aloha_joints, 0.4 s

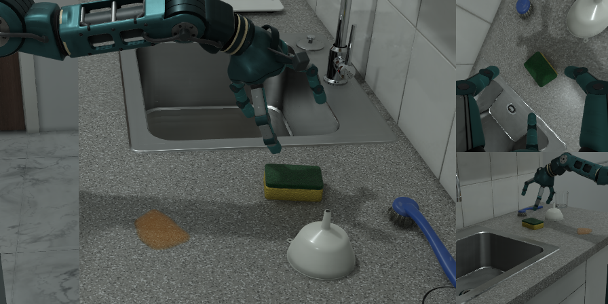R joints -79 31 72 25 -41 152, 150 620 137, -3 42 -91, 13 -90 -42, 123, tips 0 -70 152, 60 35 152, -60 35 152. Torso joints 845. Camera 1184 327 705, -84 17 -51, 17 98 5
[-1.384, 0.535, 1.254, 0.428, -0.721, 2.651, 0.83, 0.000, -0.070, 0.152, 0.060, 0.035, 0.152, -0.060, 0.035, 0.152, 0.845]

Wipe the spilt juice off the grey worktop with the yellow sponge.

[-1.396, 0.569, 1.161, 0.344, -0.609, 2.768, 0.84, 0.000, -0.070, 0.153, 0.061, 0.035, 0.152, -0.061, 0.035, 0.152, 0.845]
